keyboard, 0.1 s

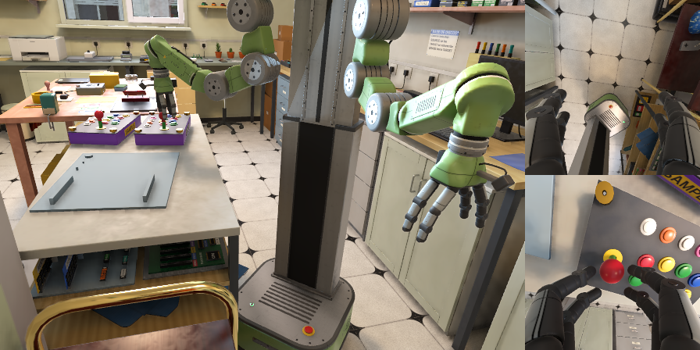R -372 379 1416, 6 100 3, -44 0 90, 44, tips 19 -31 146, 18 30 147, -18 25 146, -18 -25 146. L 365 355 588, 0 100 0, -93 0 -37, 126, tips 18 74 147, 18 -74 147, -18 -74 147, -18 74 147. Base. Camera 494, 1 41 91, 100 -3 0

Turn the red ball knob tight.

R> a1 w2 q6 x2
